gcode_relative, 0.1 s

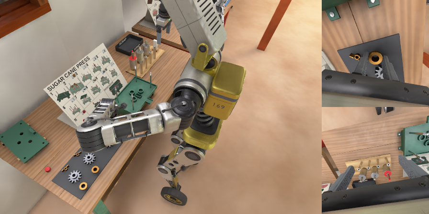R 330 -319 306, 0 0 -100, 5 100 0, 110. L 383 201 40, 1 0 -100, -83 56 -1, 33. Base. Camera -20 646 975, 20 -58 -79, -92 -38 5

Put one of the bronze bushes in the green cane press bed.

T2 G91 G1 X-0.5 Y-3.5 Z15.0 A0.0 B0.0 C0.0 S0.4
